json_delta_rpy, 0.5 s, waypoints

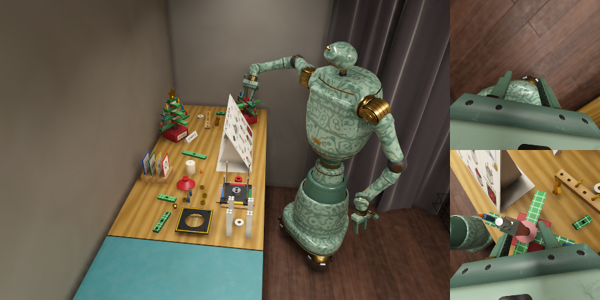R 223 -653 968, 49 29 -82, 52 -86 1, 54. L 24 339 496, -5 19 -98, 100 2 -4, 54. Base. Camera 1343 1127 1954, -39 -73 -56, -88 47 0

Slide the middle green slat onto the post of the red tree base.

{"right": {"position": {"x": -8.5, "y": -5.2, "z": 14.4}}, "left": {"position": {"x": 0.0, "y": 0.1, "z": 0.2}}, "base": {"forward": 0.0, "left": 0.2, "turn_left": 0.0}}
